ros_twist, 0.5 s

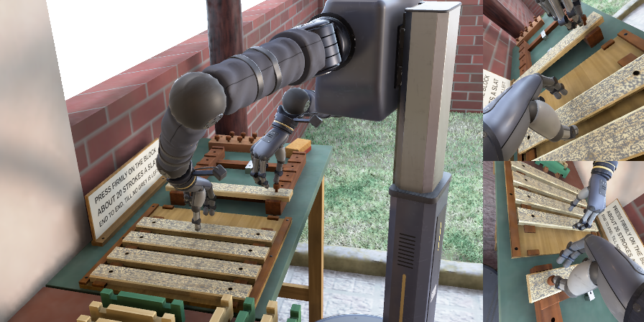R 249 111 80, 0 0 -100, 38 93 0, 22, tips 14 28 124, 24 65 125, 6 66 125, -10 40 66, -22 39 59. L 325 312 46, 0 0 -100, -28 96 0, 61, tips 15 -9 124, 24 -84 125, 7 -85 125, -10 -41 66, -22 -39 60. Base. Camera -424 1211 691, 52 -76 -39, -83 -55 -5

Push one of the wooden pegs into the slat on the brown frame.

right_twist: {linear: {x: -0.001, y: -0.002, z: -0.060}, angular: {x: 0.00, y: 0.00, z: 0.00}}
right_gripper: {position: 0.023}
right_thumb: {thumb_x: 0.003, thumb_y: -0.001, thumb_z: 0.002}
right_index: {index_x: 0.000, index_y: 0.000, index_z: 0.000}
right_middle: {middle_x: 0.000, middle_y: 0.000, middle_z: 0.000}
right_ring: {ring_x: 0.000, ring_y: 0.000, ring_z: 0.000}
right_little: {little_x: 0.000, little_y: 0.000, little_z: 0.000}
left_twist: {linear: {x: 0.000, y: 0.000, z: 0.000}, angular: {x: 0.00, y: 0.00, z: 0.00}}
left_gripper: {position: 0.061}
left_thumb: {thumb_x: 0.000, thumb_y: 0.000, thumb_z: 0.000}
left_index: {index_x: 0.000, index_y: 0.000, index_z: 0.000}
left_middle: {middle_x: 0.000, middle_y: 0.000, middle_z: 0.000}
left_ring: {ring_x: 0.000, ring_y: 0.000, ring_z: 0.000}
left_little: {little_x: 0.000, little_y: 0.000, little_z: 0.000}
cmd_vel: {linear: {x: 0.000, y: 0.000}, angular: {z: 0.000}}
